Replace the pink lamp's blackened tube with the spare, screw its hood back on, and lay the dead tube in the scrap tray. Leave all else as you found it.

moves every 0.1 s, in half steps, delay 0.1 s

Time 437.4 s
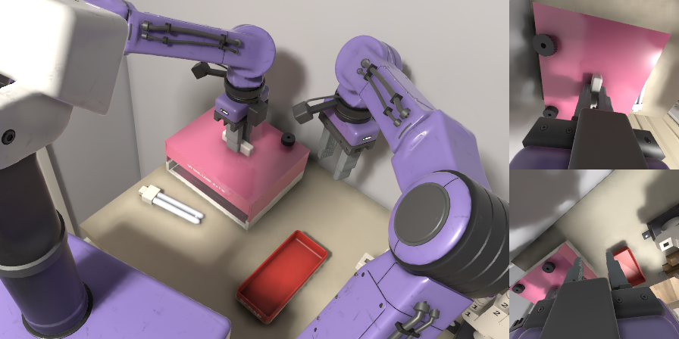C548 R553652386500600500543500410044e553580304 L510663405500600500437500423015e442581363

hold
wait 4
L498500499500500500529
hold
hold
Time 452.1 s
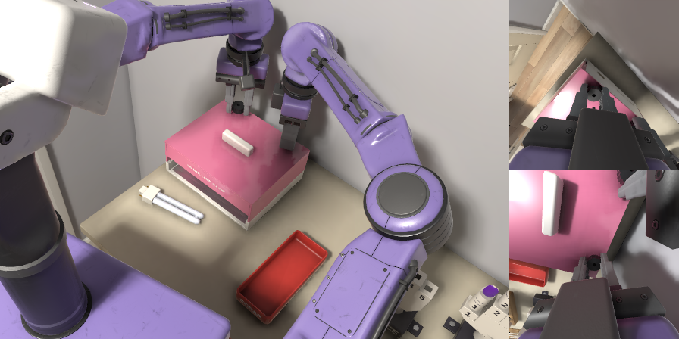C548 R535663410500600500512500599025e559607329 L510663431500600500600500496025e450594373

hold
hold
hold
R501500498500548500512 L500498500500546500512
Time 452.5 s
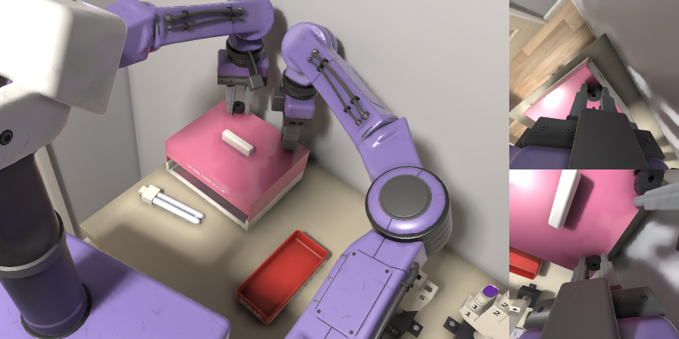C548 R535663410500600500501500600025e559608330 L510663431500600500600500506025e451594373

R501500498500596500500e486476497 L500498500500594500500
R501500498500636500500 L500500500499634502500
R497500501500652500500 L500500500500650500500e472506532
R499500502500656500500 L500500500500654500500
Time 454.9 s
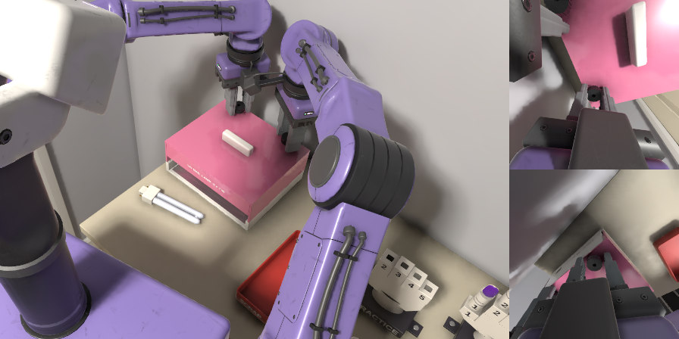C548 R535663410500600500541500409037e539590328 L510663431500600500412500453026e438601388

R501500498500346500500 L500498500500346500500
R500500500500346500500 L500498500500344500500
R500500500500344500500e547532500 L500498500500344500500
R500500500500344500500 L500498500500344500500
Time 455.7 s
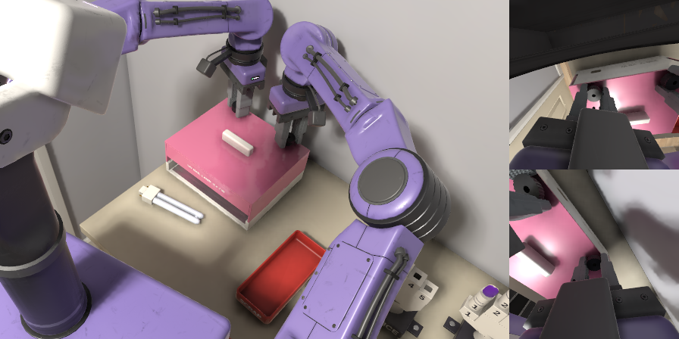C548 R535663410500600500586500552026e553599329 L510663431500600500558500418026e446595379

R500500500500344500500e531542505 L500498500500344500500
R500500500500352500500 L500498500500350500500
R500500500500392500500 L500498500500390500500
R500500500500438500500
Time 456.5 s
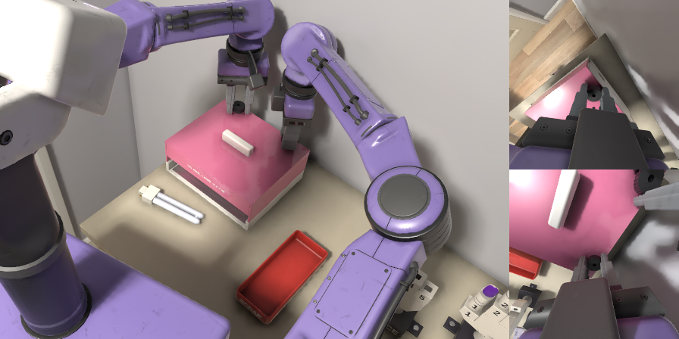C548 R535663410500600500501500600026e559608330 L510663431500600500600500506026e451594373

hold
R500500500500546500511 L500498500500548500511
R500500500500594500500e488480496 L500498500500596500500
R500500500500634500500 L500500500500636500500
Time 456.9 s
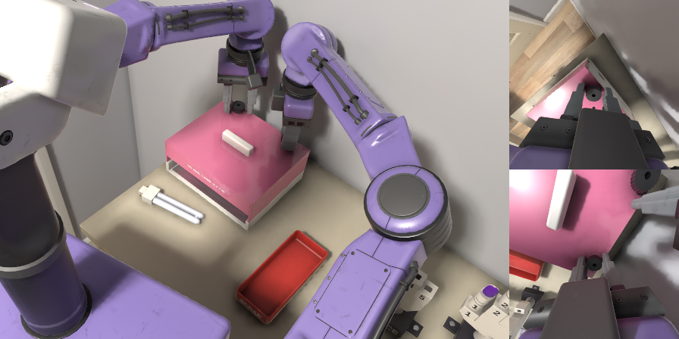C548 R535663410500600500511500599037e559607330 L510663431500600500600500496037e451594373

R498498499500650500500 L498500499500650500500
R500498500500656500500 L500500500500654500500e470506532
R500498500500656500500 L498500499500656500500
R500498500500656500500e467466494 L500500500500656500500
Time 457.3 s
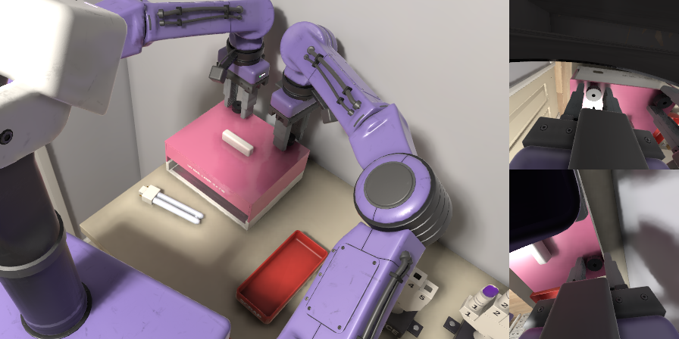C548 R535663410500600500580500561037e555601329 L510663431500600500566500425037e447594377

R500500500500656500500 L499500502500656500500
R501500498500656500500 L500500500500656500500
R503500499500656500500 L500498500501656498500
R500498500502656501500e456470497 L500500500501656498500
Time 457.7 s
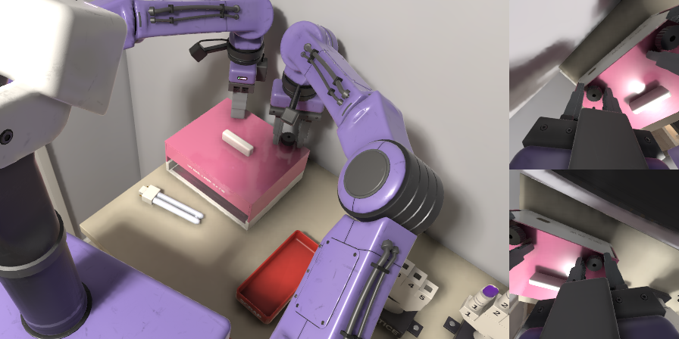C548 R535663410500600500598500480037e549596328 L510663431500600500486500401037e443597382

R500498500500656500500 L500500500501656498500
R500498500500656500500 L500500500500656500500
R500500500500648500500e456480502 L500500500500648500500
R500498500501610498500 L500500500500608500500
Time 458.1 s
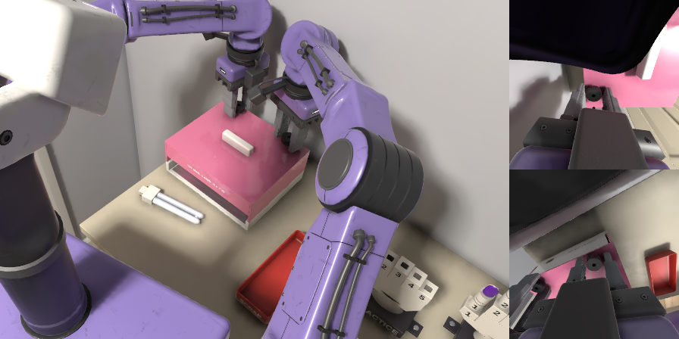C548 R535663410500600500549500413037e541591328 L510663431500600500416500446037e440599386

L500500500500562500500
R500498500500526500500
hold
hold
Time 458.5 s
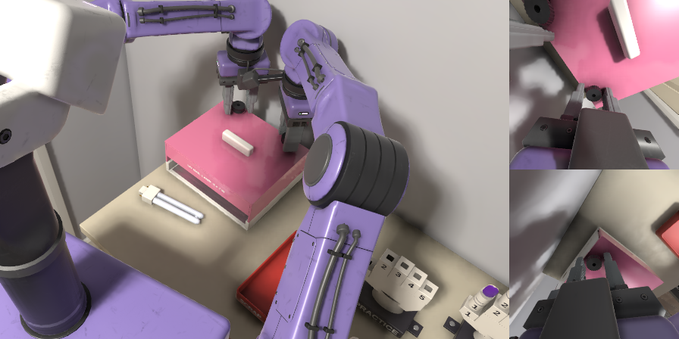C548 R535663410500600500513500401037e537590328 L510663431500600499402500480037e438601389

hold
R500500500500452500480 L498498499500452500480
R500500500500404500500 L500498500500404500500e507488486
R501500498500364500500 L500498500502364501500
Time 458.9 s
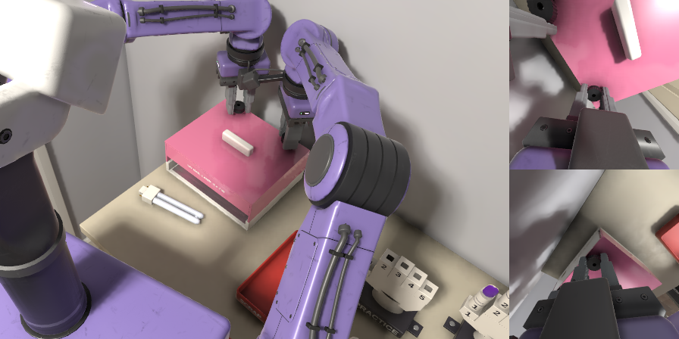C548 R535663410500600500523500403025e537590328 L510663431500600499405500470025e438601388

R501500498500350500500 L500498500502350501500
R501500498500346500500e553528498 L500498500502346501500
R500500500500344500500 L500498500500344500500
R500500500500344500500 L500498500500344500500
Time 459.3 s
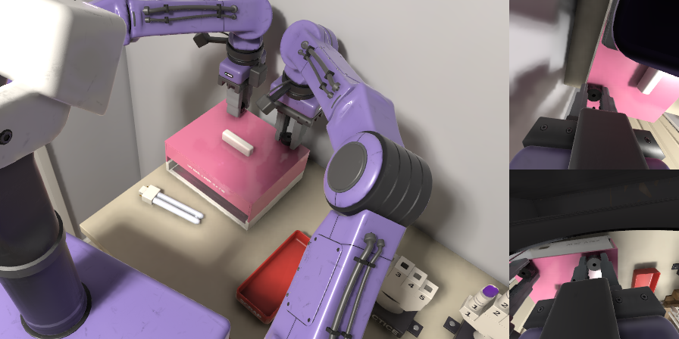C548 R535663410500600500586500450025e544593328 L510663431500600500456500410025e441598385

R500500500500344500500 L500498500500344500500
R500500500500344500500e544536503 L500498500500344500500
R500500500500344500500 L500498500500344500500
R501500498500344500500 L500498500500344500500
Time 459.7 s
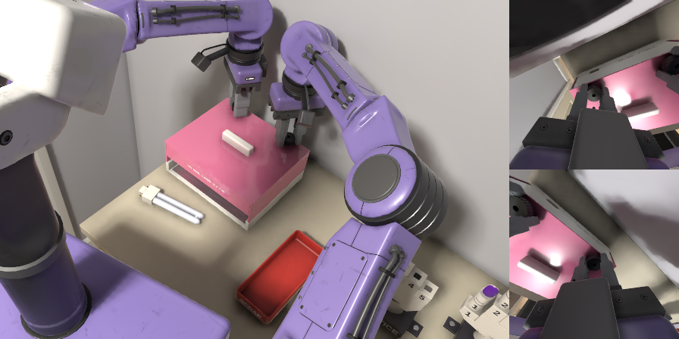C548 R535663410500600500595500532025e551598328 L510663431500600500539500408025e445595380

R501500498499344502500e534542504 L500498500500344500500
R501500498500342500500 L500498500500342500500
R501500498500350500500 L500498500500350500500
R501500498500390500500 L500498500500390500500
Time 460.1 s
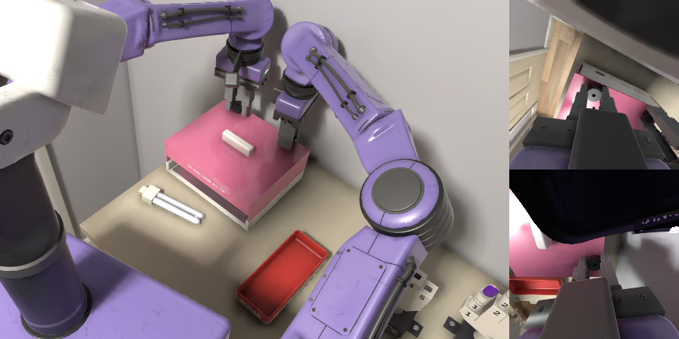C548 R535663410500600500537500593025e557604329 L510663431500600500595500469025e449594375

hold
hold
L499498502500492500500
hold
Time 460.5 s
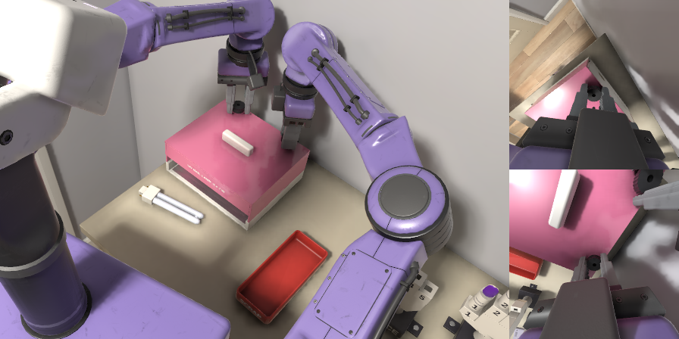C548 R535663410500600500501500600025e559607329 L510663431500600500600500506025e451594373

hold
hold
R500500500500500500500
hold
hold
hold
R500500500500500500500
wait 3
R500500500500550500512 L500498500500548500512
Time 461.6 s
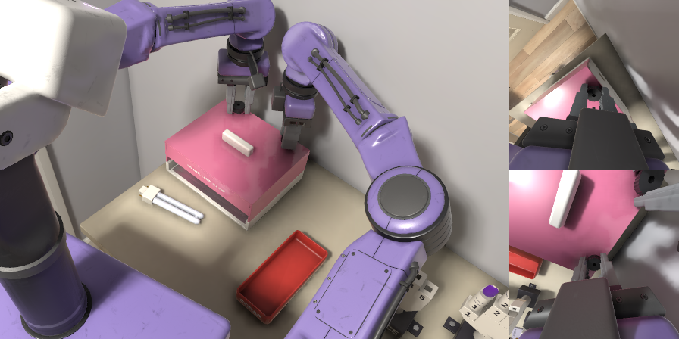C548 R535663410500600500500500600025e559607330 L510663431500600500600500507025e451594373

R501500498500596500500 L500498500500596500500
R500500500500636500500e475464496 L500498500500636500500
R498500499500650500500 L500500500500652500500
R500500500499654502500 L500500500500656500500
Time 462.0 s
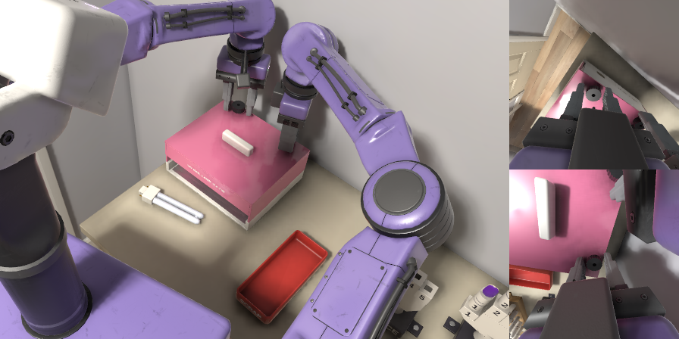C548 R535663410500600500538500592037e557604329 L510662431500600500595500469037e449594375

R500500500499656502500e466464496 L500500500500656500500
R503498499500656500500 L500500500500656500500
R500498500500656500500 L500500500500656500500
R500498500500656500500e458468498 L500500500500656500500
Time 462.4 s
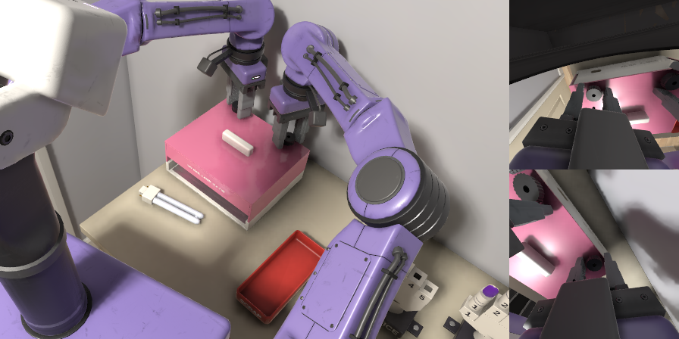C548 R535663410500600500595500532037e551598328 L510663431500600500539500408037e446595379

R500500500500656500500 L500500500500656500500
R500500500500656500500 L500500500500656500500
R500500500500656500500e454476501 L500500500500656500500
R500498500500656500500 L500500500500656500500
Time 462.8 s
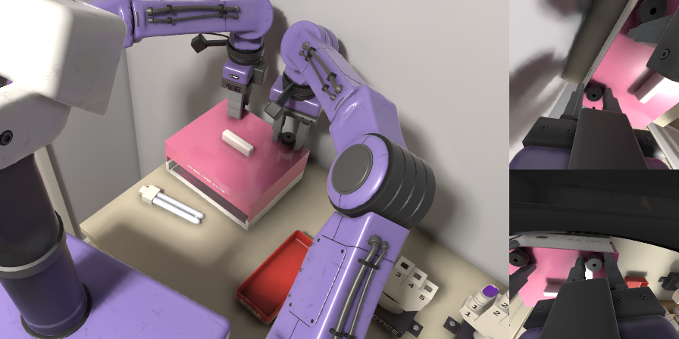C548 R535663410500600500587500450037e544593328 L510663431500600500456500410037e442597383

R500498500500650500500 L498500499500648500500
R500498500500610500500 L500500500500608500500
L500500500500562500500
L500498500
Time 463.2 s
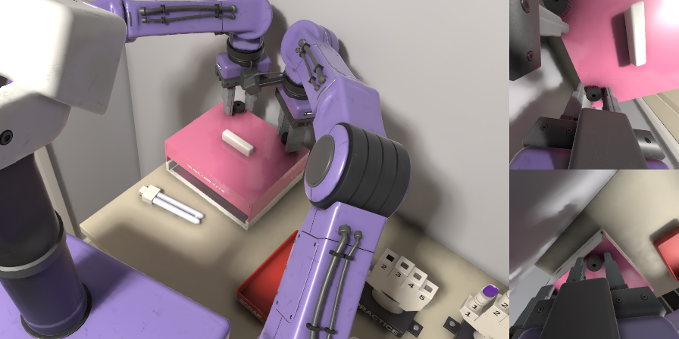C548 R535663410500600500524500403037e537590328 L510663431500600500405500469037e439600387

hold
R501500498500502500500
R500500500
hold
hold
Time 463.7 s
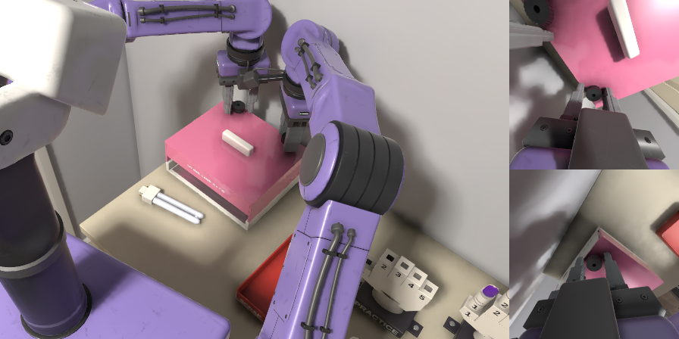C548 R535663410500600500513500401037e536589328 L510663431500600500402500480037e438601388

R500500500500452500480 L500500500500452500480
R500500500500404500500e538512497 L500500500500406500500e509490487
R500500500500364500500 L500500500500366500500
R501500498500350500500 L500498500500350500500
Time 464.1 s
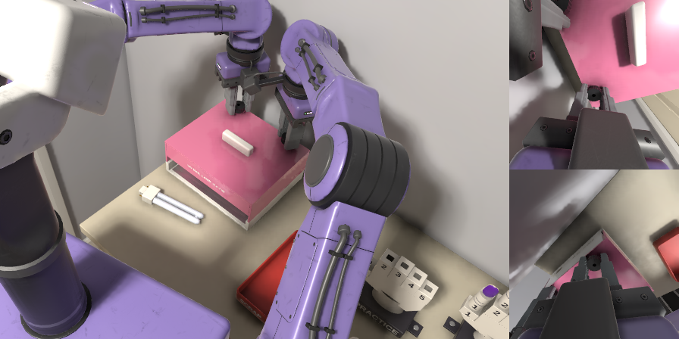C548 R535663410500600500540500408026e537590328 L510663431500600500412500453026e439600387

R501500498500346500500 L500498500500346500500
R501500498500344500500e550528499 L500498500500344500500
R501500498500344500500 L500498500500344500500
R501500498500344500500 L500498500500344500500
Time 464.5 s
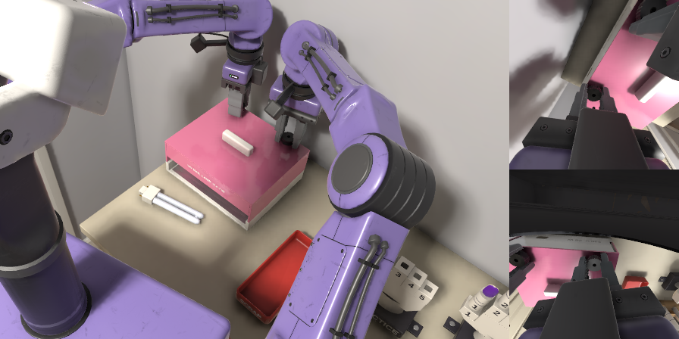C548 R535663410500600500595500469026e545593328 L510663431500600500476500403026e442597383

R501500498500344500500e544536503 L500498500500344500500
R501500498500344500500 L500498500500344500500
R501500498500344500500 L500498500500344500500
R501500498500344500500e536542505 L500500500500344500500
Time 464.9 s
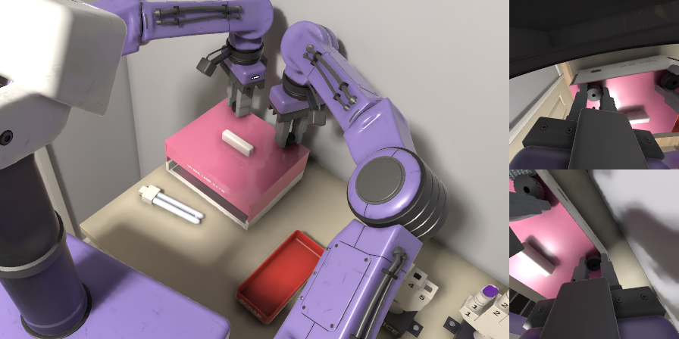C548 R535663410500600500586500552026e552599328 L510663431500600500557500418026e446595378

R501500498500344500500 L500498500500342500500
R501500498500352500500 L500498500500350500500e518498482
R501500498500390500500 L500498500500390500500
hold
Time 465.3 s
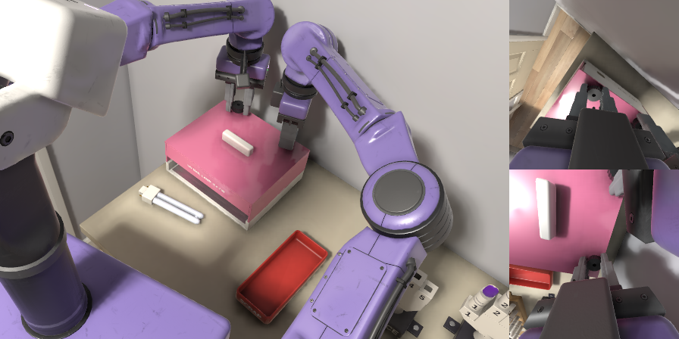C548 R535663410500600500519500598026e557605329 L510663431500600500599500488026e450594374

hold
hold
L499498502500498500500
hold
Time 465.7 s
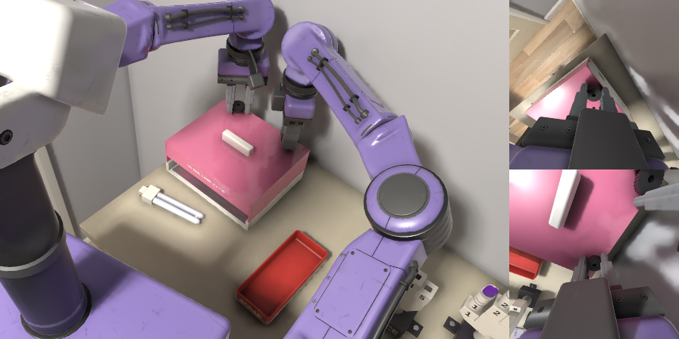C548 R535663410500600500501500600026e559607330 L510663431500600500600500506026e451594373

hold
hold
R500500500500500500500 L500500500
hold
hold
hold
R500500500500500500500 L500500500500500500500
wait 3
R500500500500550500511 L500500500500548500511
R501500498500596500500 L500500500500596500500
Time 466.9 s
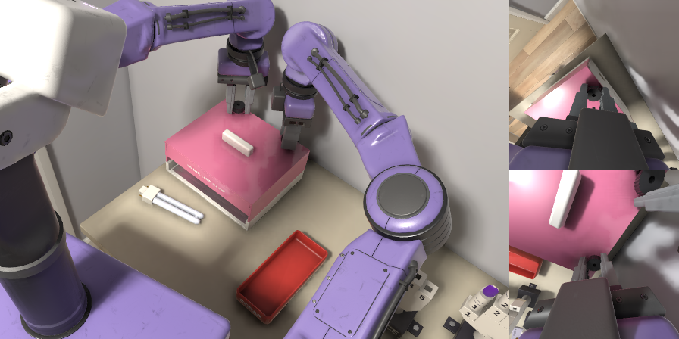C548 R535663410500600500501500600027e558607330 L510663431500600500600500506028e451594373

R501500498500636500500e476464494 L500500500500636500500
R501498498500650500500 L499498502500650500500
R500498500500654500500 L500498500500654500500
R500498500500656500500e465464497 L500500500500656500500
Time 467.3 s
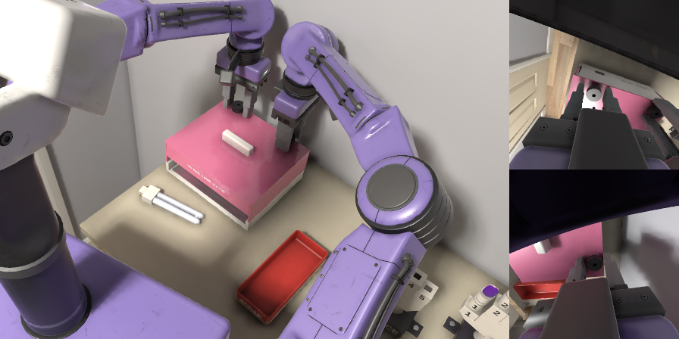C548 R535663410500600500565500576037e555602329 L510663431500600500580500440037e448595376

R500500500500656500500 L500500500500656500500
R500500500500656500500 L500500500500656500500
R500500500500656500500 L500500500500656500500
R502498501500656500500e457472500 L500500500500656500500
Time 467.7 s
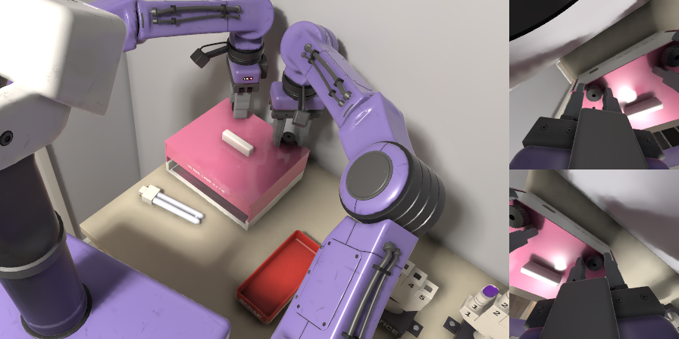C548 R535663410500600500600500501037e549596328 L510663431500600500508500400037e444596380

R500498500500658500500 L498500499500656500500
R500498500500656500500 L500500500500656500500
R500500500500656500500 L500498500500656500500
R500498500500648500500e454482501 L499500502500648500500
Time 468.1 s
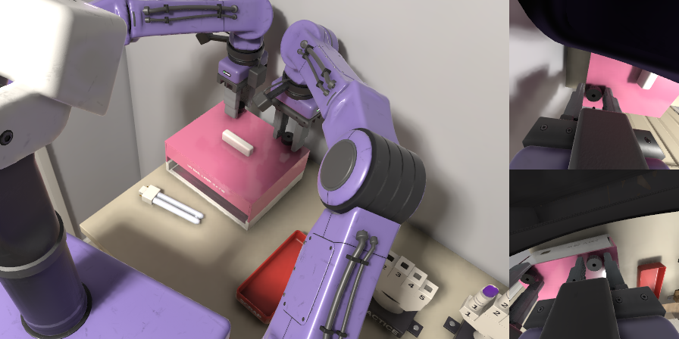C548 R535663410500600500566500425037e542592328 L510663431500600500430500429037e441598385

R500500500500608500500 L500498500500608500500
R500498500502562501500 L500500500500562500500
hold
R501500498500508500500
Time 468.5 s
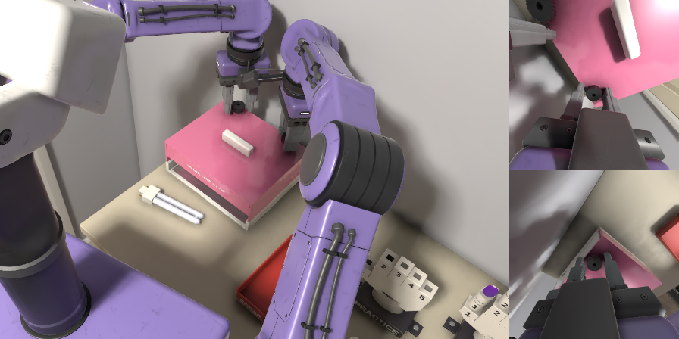C548 R535663410500600500515500401037e536589328 L510662431500600500402500478037e438601388

hold
R500500500
hold
hold
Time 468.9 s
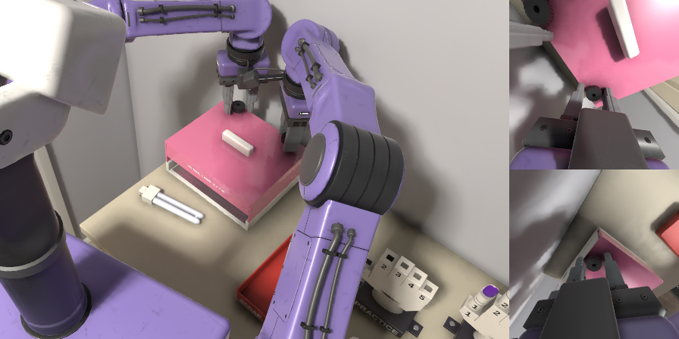C548 R535663410500600500513500401037e536589328 L510662431500600500402500480037e438601388

R500500500500452500480 L500500500500452500480e502496496
R498498499500404500500 L500498500500404500500
R500498500500364500500 L500498500500366500500
R500498500500350500500e551522498 L501498498500350500500
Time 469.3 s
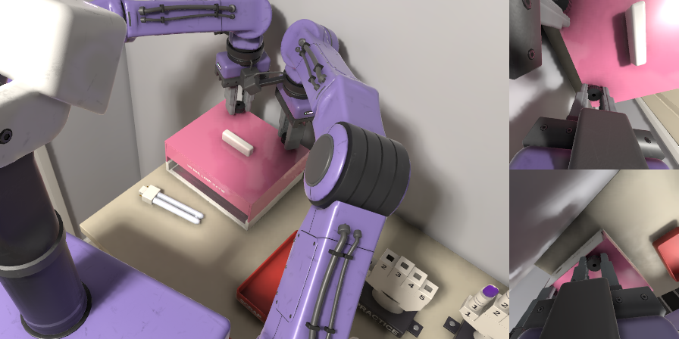C548 R535663410500600500540500409025e537590328 L510663431500600500412500453025e439600388

R498498499500346500500 L501498498500346500500
R498498499500344500500 L501498498500344500500
R499498497500344500500 L500498500500344500500
R499496497500344500500e546532502 L502496501501344498500
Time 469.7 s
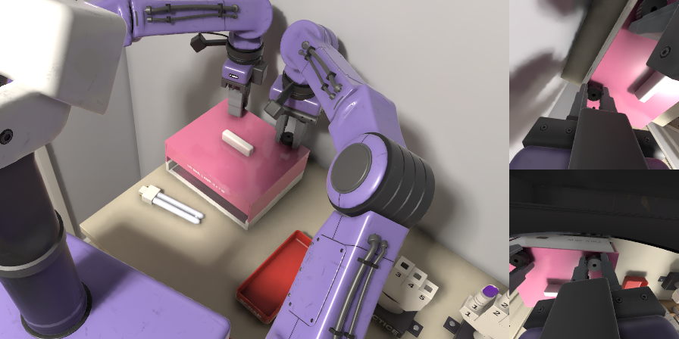C548 R535663411501600500595500469025e545593328 L510662431500600500476500403025e442597383

R499496497499344502500 L502496501500344500500
R501496498499344502500 L502496501500344500500
R501496498500344500500 L500496500502342501500
R500496500500344500500e536540505 L499496502502342501500
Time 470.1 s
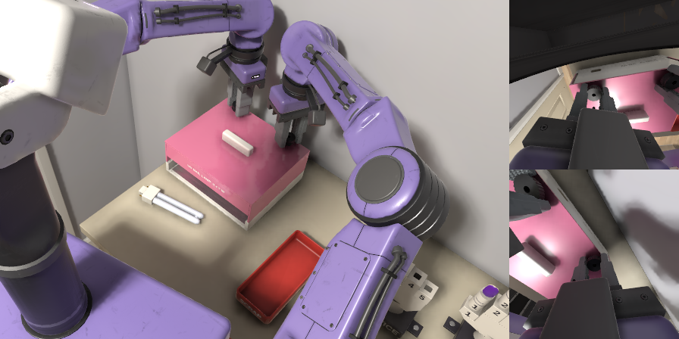C548 R535662410500600500586500552025e552598328 L510662431500600499557499418025e446595378

R500498500500344500500 L499498502502344501500
R500500500500352500500 L499500502500352500500
R502500501500392500500 L499500502500392500500
R500500500500438500500 L499498502503438499500
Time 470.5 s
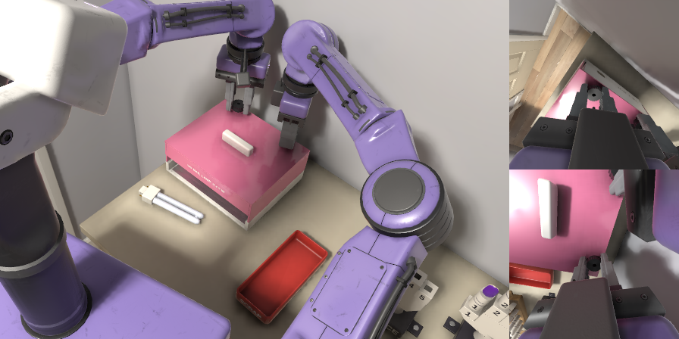C548 R535662410500600500519500598025e557604329 L510662431500600499599500488025e450594374

hold
R500500500500492500500 L499498502502492501500
hold
L499500502
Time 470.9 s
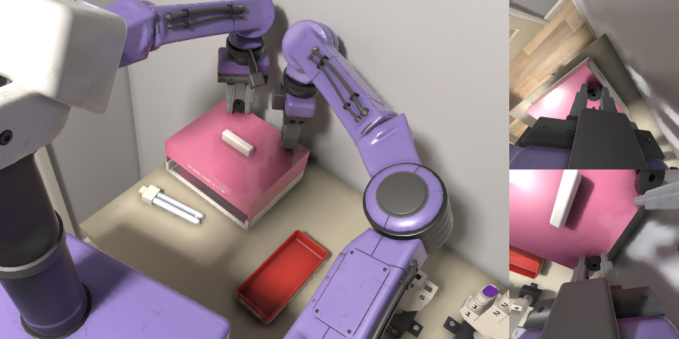C548 R535662410500600500501500600025e558606329 L510662431500600500600500506025e451594372

hold
R498494499 L498494499
R496482495 L496482495
R488478485e504490488 L485478485
R476480469e510484481 L475482471
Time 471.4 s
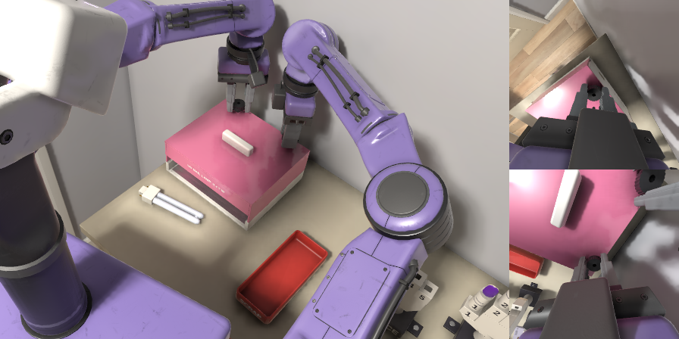C548 R535661410500600500501500600025e558606329 L510661431500600500600500507025e451593372

R469494461e516486479 L469494461
R469506461e516488479 L469506461e469458477
R476520469e515496485 L474518468e469470490
R482526482e511504492 L485526481e476486503
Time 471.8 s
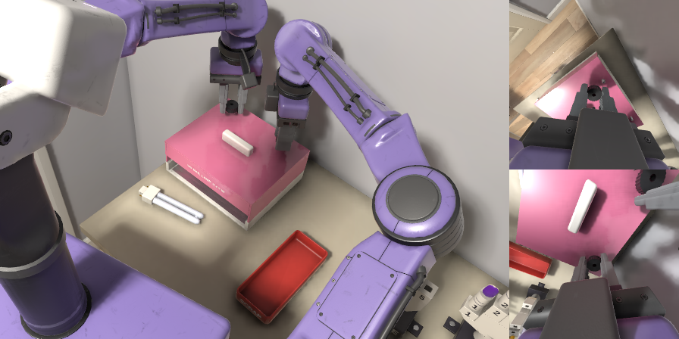C548 R531659405500600500501500600025e560603326 L506659426500600501600500506025e448587368

R491524491 L491526491e486496509
R497516496
hold
hold
